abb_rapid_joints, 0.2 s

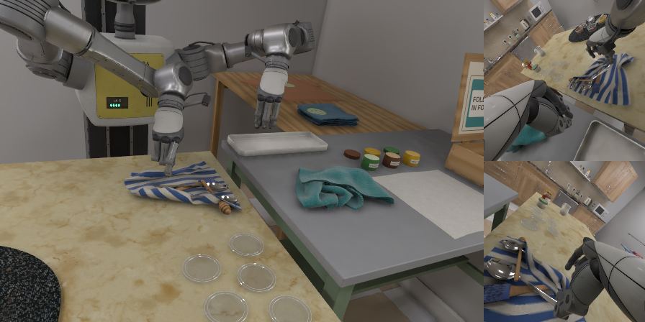R joints 114 36 -100 128 71 -92 142, 563 -12 822, 12 -6 -99, 88 -45 14, 30, tips 15 19 123, 17 85 127, 6 47 80, -11 44 71. L joints 95 90 -73 132 98 -62 32, 534 254 914, -8 5 -100, -82 57 9, 0, tips 18 -47 133, 26 -57 136, 6 -55 134, -11 -55 131. Torso joints 466. Base. Camera 1307 -284 1245, -76 48 -44, 48 87 13
T_ROB_R: MoveAbsJ [113.8,36.4,-100.4,127.7,70.9,-92.3,141.9], vmax, fine, tool0;
T_ROB_R: g_MoveTo 30.3;
T_ROB_R: Set_thumb [14.5,19.5,123.0];
T_ROB_R: Set_index [16.6,85.1,126.8];
T_ROB_R: Set_middle [6.4,46.8,80.4];
T_ROB_R: Set_ring [-10.9,43.9,71.2];
T_ROB_L: MoveAbsJ [94.6,90.1,-73.2,132.1,97.6,-61.7,31.6], vmax, fine, tool0;
T_ROB_L: g_MoveTo 0.0;
T_ROB_L: Set_thumb [18.0,-46.6,132.5];
T_ROB_L: Set_index [25.7,-57.0,136.1];
T_ROB_L: Set_middle [6.0,-54.8,134.2];
T_ROB_L: Set_ring [-11.2,-55.0,131.4];
Set_torso [466.1];
Set_base [0.0,0.0,0.0];

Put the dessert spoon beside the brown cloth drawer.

T_ROB_R: MoveAbsJ [114.1,35.2,-99.7,126.5,71.7,-92.6,141.7], vmax, fine, tool0;
T_ROB_R: g_MoveTo 20.1;
T_ROB_R: Set_thumb [15.3,25.3,122.2];
T_ROB_R: Set_index [17.1,75.6,123.5];
T_ROB_R: Set_middle [6.2,46.1,81.2];
T_ROB_R: Set_ring [-10.9,43.9,71.1];
T_ROB_L: MoveAbsJ [94.6,90.6,-72.9,131.5,98.5,-62.0,30.5], vmax, fine, tool0;
T_ROB_L: Set_thumb [18.1,-47.5,132.1];
T_ROB_L: Set_index [25.4,-55.0,135.7];
T_ROB_L: Set_ring [-11.2,-55.1,131.4];
